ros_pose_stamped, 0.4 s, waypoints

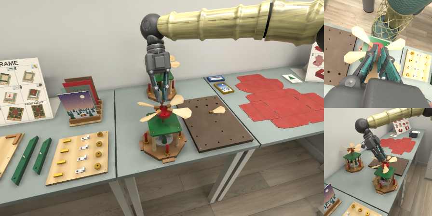R 576 92 237, -52 -21 -83, -38 93 0, 11. Camera 133 14 574, 74 13 -66, 17 -99 0
pose: {position: {x: 0.5755, y: 0.0924, z: 0.2374}, orientation: {x: 0.184, y: -0.939, z: 0.057, w: 0.286}}
gripper: {position: 0.0113}

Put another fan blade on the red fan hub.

pose: {position: {x: 0.5773, y: 0.0905, z: 0.2334}, orientation: {x: 0.184, y: -0.939, z: 0.057, w: 0.286}}
gripper: {position: 0.0085}
